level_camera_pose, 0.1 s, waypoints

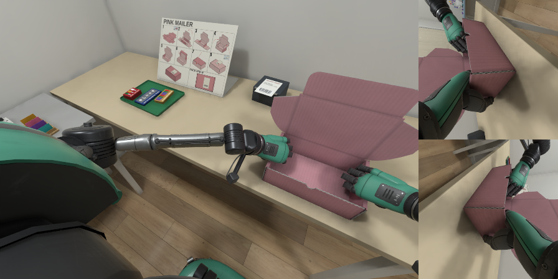R 386 485 230, 36 75 55, -82 -2 57, 5, tips 16 45 123, 21 64 124, 4 66 124, -12 66 121, -27 67 109. L 182 487 360, 27 74 61, -91 -1 41, 5, tips 15 -42 123, 22 -60 126, 4 -63 124, -12 -64 122, -28 -63 110. Base. Head 32 42. Camera 1290, -5 75 66, 100 7 0
R597621307536575555418498557005t500500500i500500500m500500500r500500500l500500500 L546622340527574561409499541005t500500500i500500500m500500500r500500500l500500500 B500500500 E500500

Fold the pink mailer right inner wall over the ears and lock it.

R596621308533580550417500556009t500498500i500502500m500503500r500501500l500502500 L546621340529580553413500549009t500503500i500498500m500497500r500497500l500499500 E499500
